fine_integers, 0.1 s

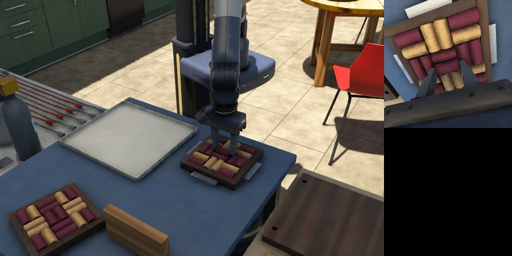R 405 -355 47, 1 1 -100, -96 -28 -1, 47. Base. Camera 1018 -954 692, -65 51 -56, 63 77 -3
40482,-35522,4679,-25027,18817,-77,4704,0,0,0

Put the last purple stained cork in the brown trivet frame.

40530,-35579,4420,-25034,18818,-92,4215,0,0,1
